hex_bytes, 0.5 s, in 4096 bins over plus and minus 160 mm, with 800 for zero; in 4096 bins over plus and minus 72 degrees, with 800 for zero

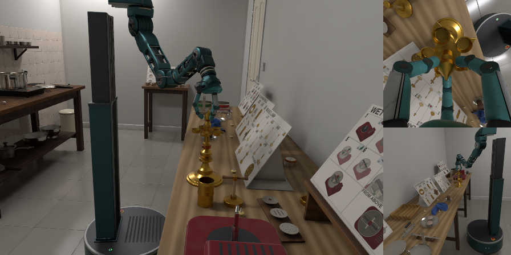R 76 254 1116, 0 100 -1, -47 1 88, 34, tips 0 -25 152, 22 13 152, -22 13 152. Base. Camera 535, 1 26 96, 100 -4 0

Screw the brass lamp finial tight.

8008038007F5800A36EE080083C7DB7AD7C87CE8637C37CD800800800
